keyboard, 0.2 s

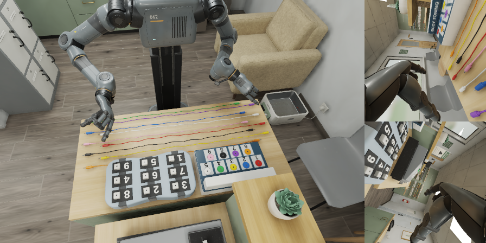R -323 658 378, -54 20 -82, 80 -17 -57, 71, tips 17 -13 122, 29 105 124, 6 44 75, -13 40 67. L 390 780 676, 76 65 9, -30 22 93, 71, tips 17 13 122, 29 -105 123, 6 -44 75, -13 -40 67. Base. Camera 945, 2 84 54, 100 -3 0

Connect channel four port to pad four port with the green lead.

R> a52 f40 w31 i5 e12 l10
